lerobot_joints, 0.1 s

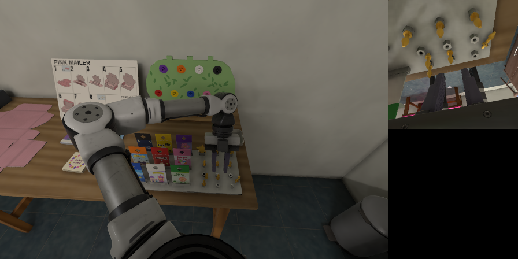R joints -46 101 96 112 56 94 118, 583 -76 840, -50 1 -87, -3 -100 0, 28. Torso joints 546. Base. Camera 252 2 1342, 72 2 -69, 3 -100 0
{"j1.pos": -45.7, "j2.pos": 100.7, "j3.pos": 96.3, "j4.pos": 112.1, "j5.pos": 55.8, "j6.pos": 94.0, "j7.pos": 118.0, "grip.pos": 25, "t1.pos": 546.5, "forward.pos": 0.0, "left.pos": 0.0, "turn_left.pos": 0.0}

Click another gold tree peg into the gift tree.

{"j1.pos": -45.2, "j2.pos": 99.1, "j3.pos": 98.5, "j4.pos": 112.0, "j5.pos": 58.1, "j6.pos": 92.7, "j7.pos": 118.1, "grip.pos": 25, "t1.pos": 546.4, "forward.pos": 0.0, "left.pos": 0.0, "turn_left.pos": 0.0}
